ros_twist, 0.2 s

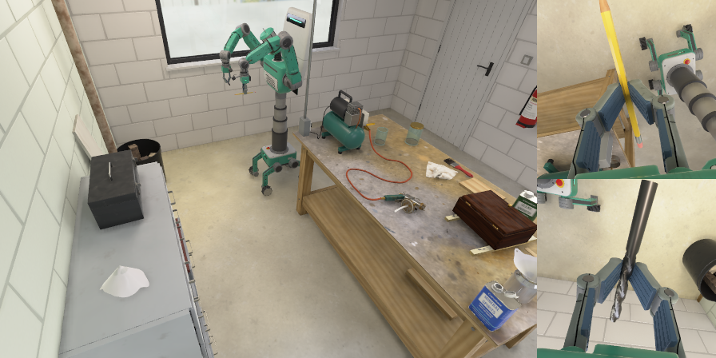R 479 -89 293, 0 0 -100, 100 -4 0, 10. L 449 289 328, 0 0 -100, -6 -100 0, 7. Base. Camera 1175 2431 1236, -31 -72 -61, -92 39 1

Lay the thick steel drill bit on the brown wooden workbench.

right_twist: {linear: {x: 0.000, y: 0.000, z: 0.000}, angular: {x: 0.00, y: 0.00, z: 0.00}}
right_gripper: {position: 0.007}
left_twist: {linear: {x: 0.000, y: 0.000, z: 0.000}, angular: {x: 0.00, y: 0.00, z: 0.00}}
left_gripper: {position: 0.000}
cmd_vel: {linear: {x: -0.313, y: -0.004}, angular: {z: 0.00}}
